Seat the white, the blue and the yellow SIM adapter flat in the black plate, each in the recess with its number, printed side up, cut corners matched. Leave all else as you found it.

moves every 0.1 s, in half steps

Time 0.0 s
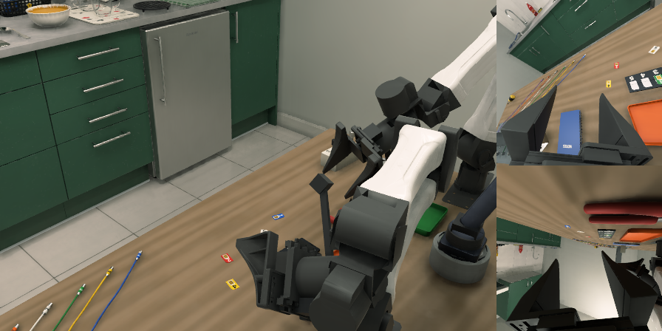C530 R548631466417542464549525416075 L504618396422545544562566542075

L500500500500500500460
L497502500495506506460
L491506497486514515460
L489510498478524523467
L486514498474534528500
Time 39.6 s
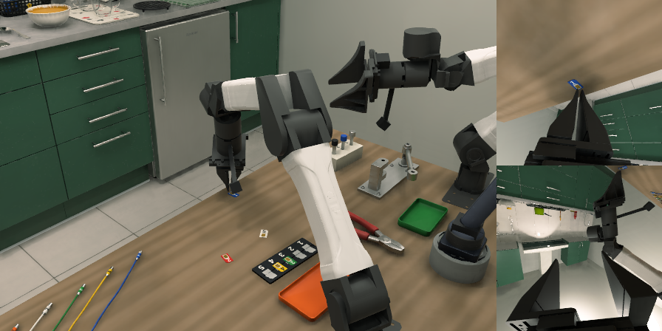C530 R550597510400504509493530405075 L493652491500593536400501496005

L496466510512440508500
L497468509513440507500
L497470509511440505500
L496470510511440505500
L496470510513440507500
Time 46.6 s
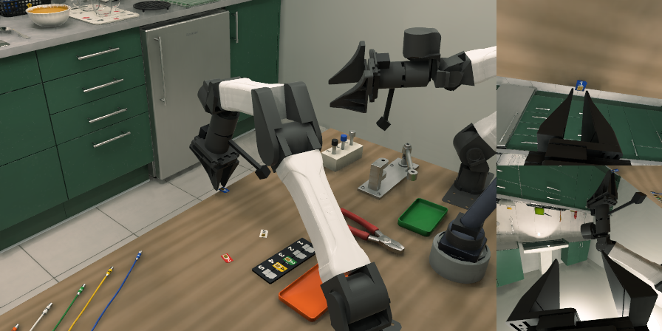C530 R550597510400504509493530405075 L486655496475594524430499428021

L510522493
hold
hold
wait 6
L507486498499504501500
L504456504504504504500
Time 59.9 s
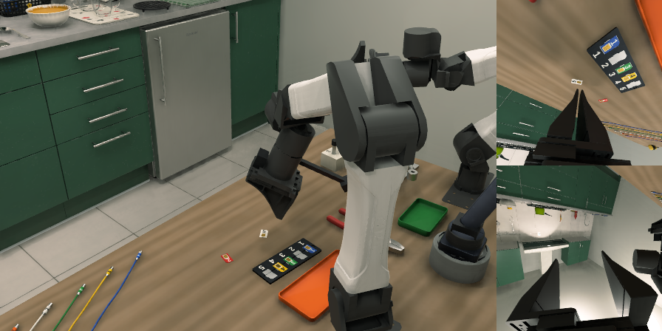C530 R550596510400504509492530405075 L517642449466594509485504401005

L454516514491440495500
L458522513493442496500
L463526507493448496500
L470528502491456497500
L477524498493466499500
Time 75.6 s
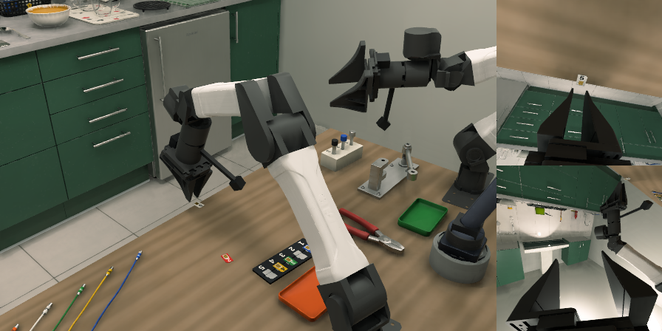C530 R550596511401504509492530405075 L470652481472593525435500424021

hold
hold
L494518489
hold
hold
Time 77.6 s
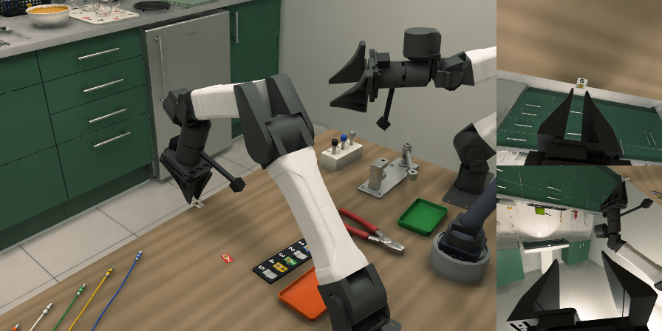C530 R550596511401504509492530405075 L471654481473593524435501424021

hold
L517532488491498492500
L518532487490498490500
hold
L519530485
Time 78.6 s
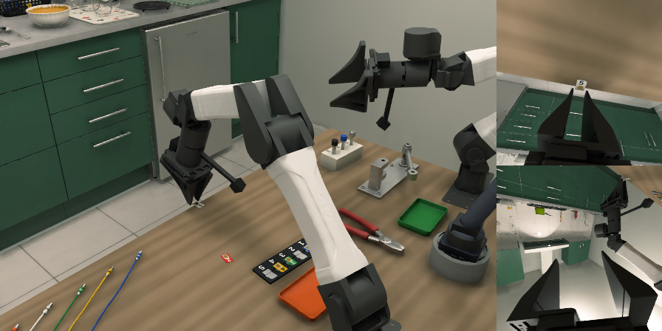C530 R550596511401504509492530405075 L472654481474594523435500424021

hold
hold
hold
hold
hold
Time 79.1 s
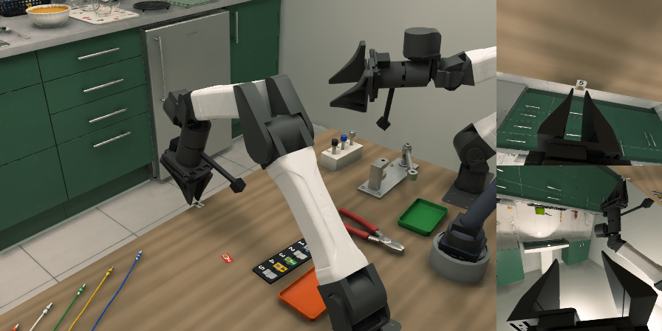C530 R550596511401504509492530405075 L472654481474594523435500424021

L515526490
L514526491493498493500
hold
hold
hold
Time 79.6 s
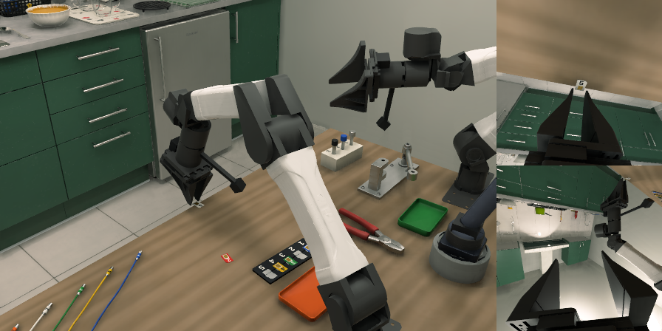C530 R550596511401504509492530405075 L472654481474594523435500424021

hold
hold
hold
hold
hold
hold
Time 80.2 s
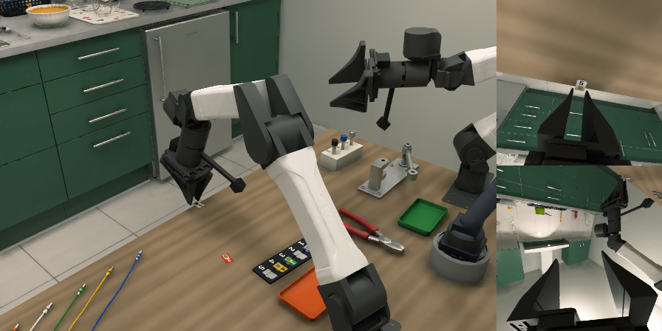C530 R550596511401504509492530405075 L472654481474594523435500424021

hold
hold
L514526491493498493496
hold
L514526491493498493496
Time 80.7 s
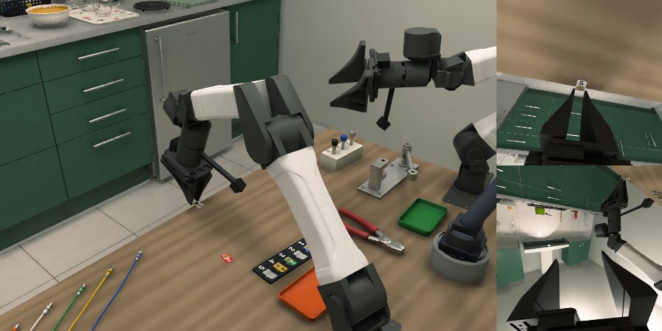C530 R550596511401504509492530405075 L472654481474594523435500424017

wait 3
L506486500500498500500
L500448506509498505500
L497430500512502514500
L498418487516506524500
L516408460519508529500
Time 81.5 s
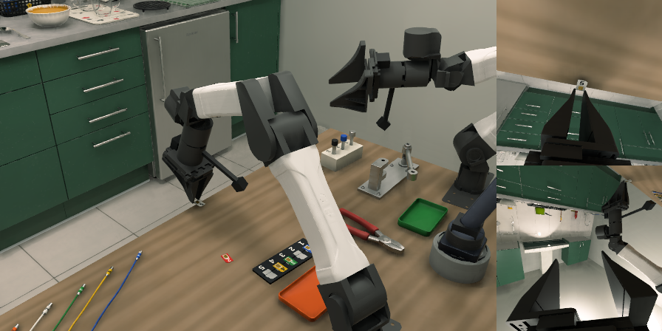C530 R550596511401504509492530405075 L473651479472593524434500425014

L533408435522510535500
L550422415522512535500
L561440403521512533500
L565458396518510531500
L565472396515510531500
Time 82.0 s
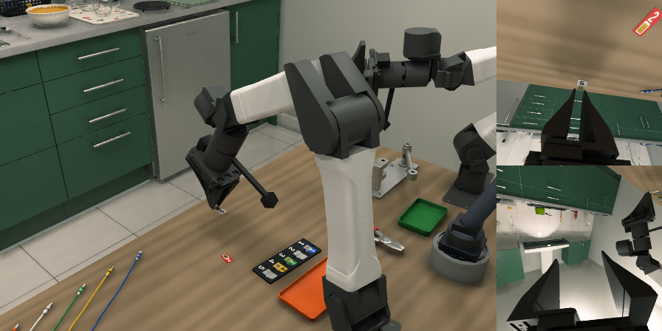C530 R550596511401504509492530405075 L487642457463587533431498428014

L555480409512508528500
L543486428512508525500
L532488442512506522500
L528492447511506521500
L542498429509506522500
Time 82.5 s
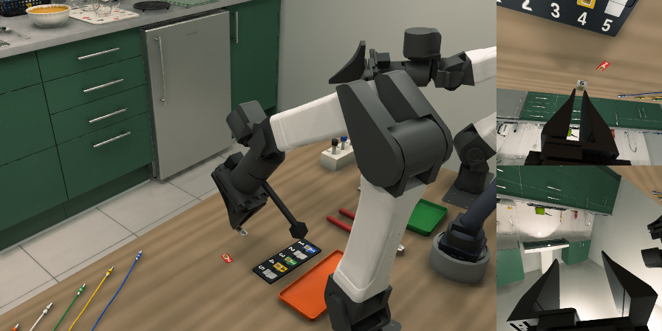C530 R550596511401504509492530405075 L497642441457582538429495430014

L555504412509508522500
L560514408509508522500
L551522416509506520500
L532528442506504517500
L517530464
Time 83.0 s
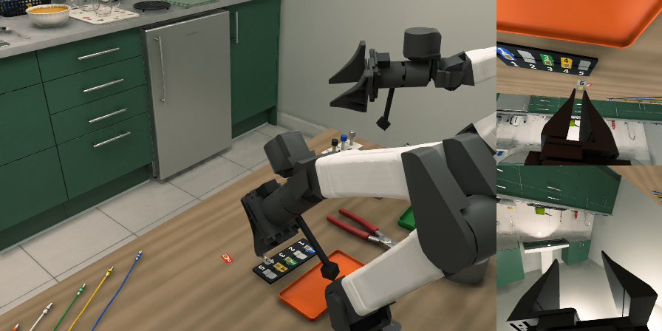C530 R550596511401504509492530405075 L509645426453577543427493432014

L504522484
L496510496502502510500
L492500503
hold
hold
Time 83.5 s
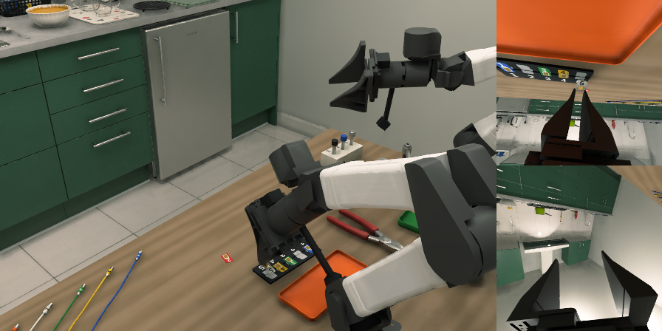C530 R550596511401503509492530405075 L509648424452576543427492432014

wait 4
L490502507503496503500
L489504512504492498500
L489510512503490497500
L492514506501492496500
L493508507503494497500
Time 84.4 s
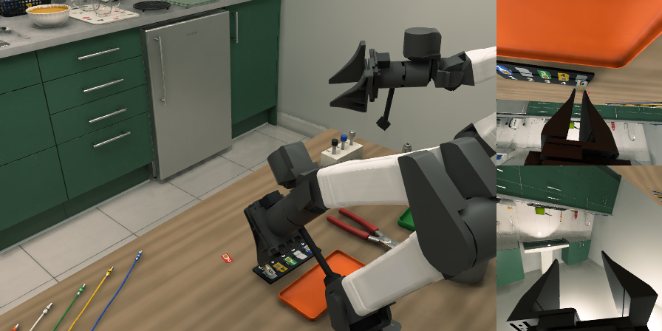C530 R550596511401503509492530405075 L509650424453578541428492431014

L492504509504494498500
hold
L493502507
hold
hold
hold
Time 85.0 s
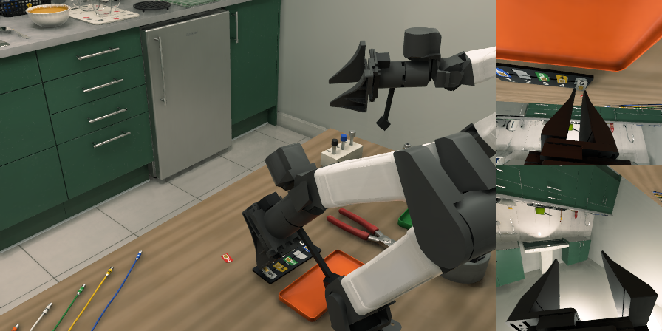C530 R550596511401503509492530405075 L509650424453578540428492431014

L495500509503496500500
hold
L495502509
L495498509
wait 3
L507504498501494496500
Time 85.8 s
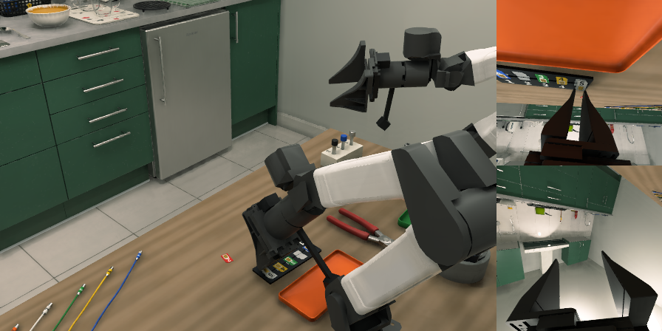C530 R550596511401503509492530405075 L509651424453579540428492431014

L518510490498492490500
L521512487497492489500
L521512487
L519512485
hold
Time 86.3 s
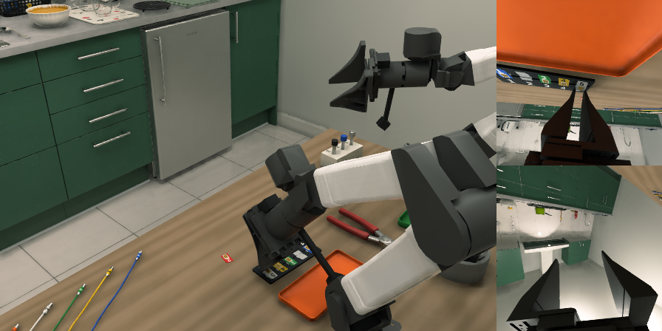C530 R550596511401503509492530405075 L510651424454580539430494429014

hold
L514510488494498495500
hold
hold
hold
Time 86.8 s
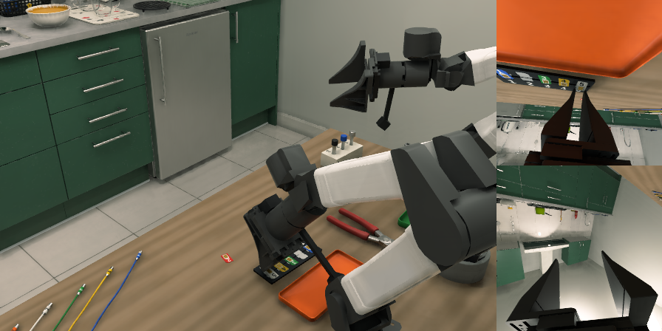C530 R550596511401503509492530405075 L511651424455580539430495429014

L510508487
hold
hold
L510508487494498495504
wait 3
L511502491494502492500
L513494493490508482500
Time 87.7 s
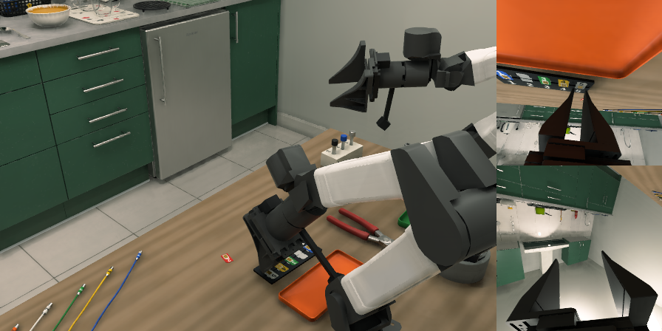C530 R550596511401503509492530405075 L511652423455580538430495429018

L517488491486512474500
L517482491485512466500
L514478494488512469500
L513482495
L511490494
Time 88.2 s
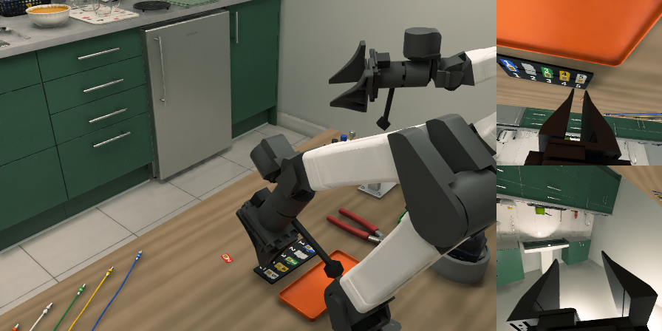C530 R550596511401503509492530405075 L510649423465587535428500430018

L511496494493508487500
hold
hold
hold
hold
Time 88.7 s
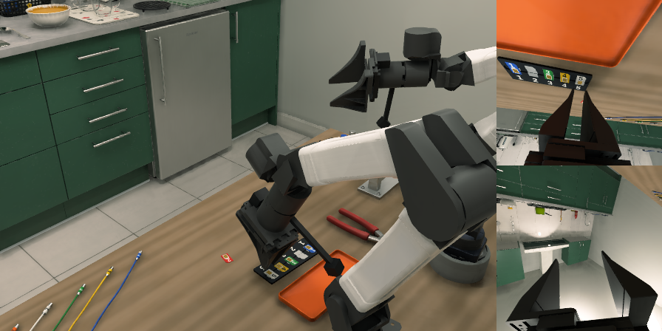C530 R550596511401503509492530405075 L512649422469589533427500432018

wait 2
L505472483493492493500
L506450467488482492540
L507420455488474486540
L506398447490472482540
L498390432490472482522
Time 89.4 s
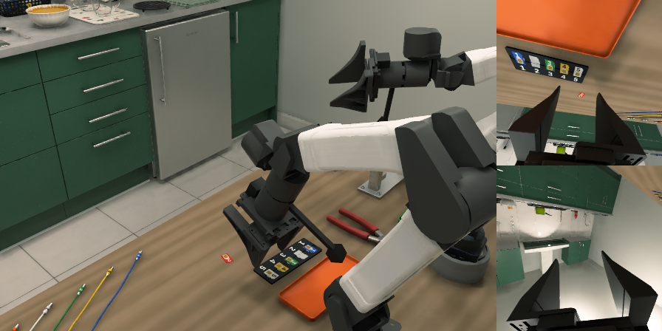C530 R550596511401503509492530405075 L511643420470591529431500428064

L492398421488476481500
L490412408487478476500
L489426404485478475500
L488434414487482476500
L491442431489484479500
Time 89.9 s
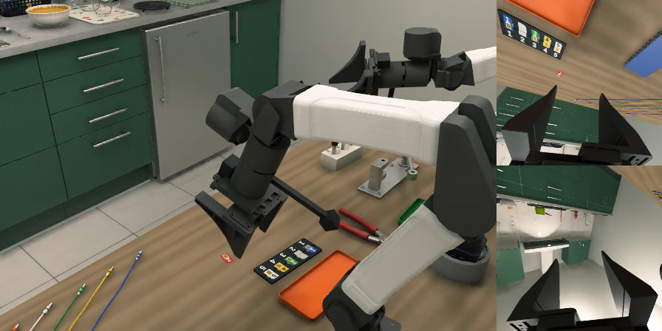C530 R550596511401503509492530405075 L502623406469593519450501413075

L497456453492490482500
L501466470495494487500
L507478484
hold
L510492495
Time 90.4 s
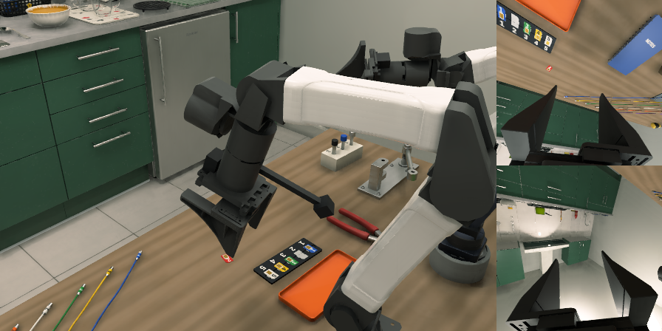C530 R550596511401503509492530405075 L500617400472595514456500410075

hold
hold
hold
hold
hold
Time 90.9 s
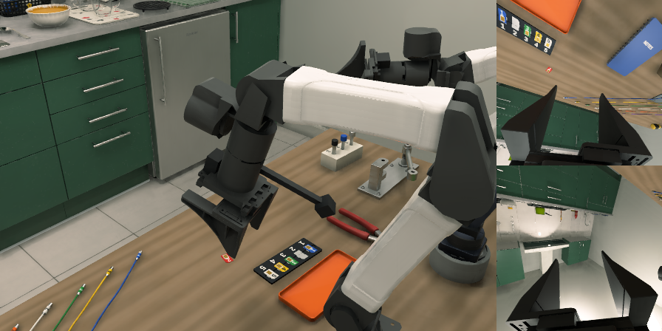C530 R550596511401503509492530405075 L501617400473595513456500410075

hold
hold
hold
hold
hold
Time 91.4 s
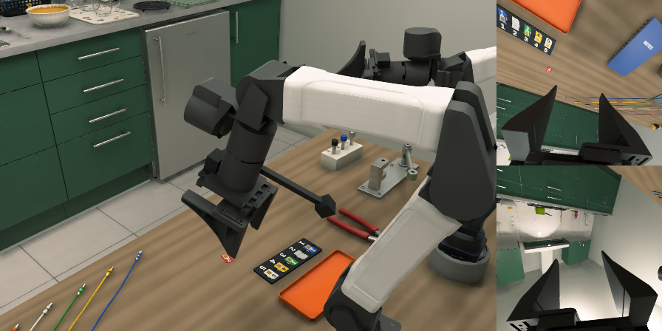C530 R550596511401503509492530405075 L501617400473595513456500410075

done
